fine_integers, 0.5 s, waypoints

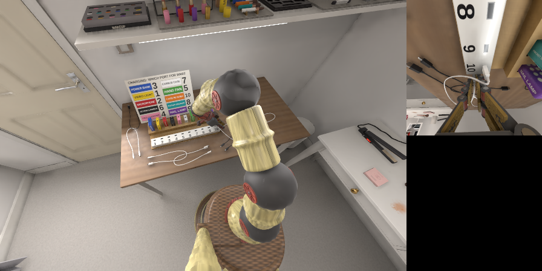R 579 67 53, 17 -57 -80, 96 29 0, 8. Base. Camera 45 195 828, 51 0 -86, 1 -100 0
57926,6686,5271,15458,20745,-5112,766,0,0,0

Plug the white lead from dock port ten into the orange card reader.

57892,6465,5644,17475,23308,-2525,779,-1,4,4
